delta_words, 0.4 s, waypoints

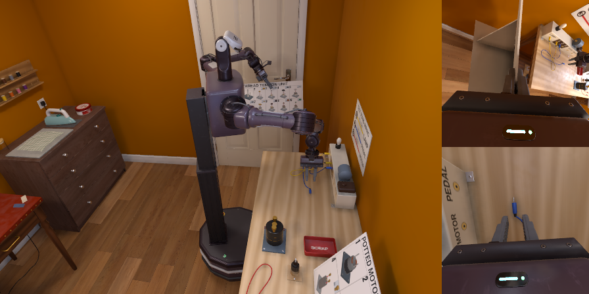R 362 1020 1132, -7 95 -30, -98 0 21, 26. L 259 793 1840, 48 74 -47, -8 -50 -86, 3. Base. Camera 1095, -6 56 83, 99 11 0

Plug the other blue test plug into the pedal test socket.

R left 3 down 60 near 17 tipaway 0 L up 1 tipaway 0 close 3 B500500500
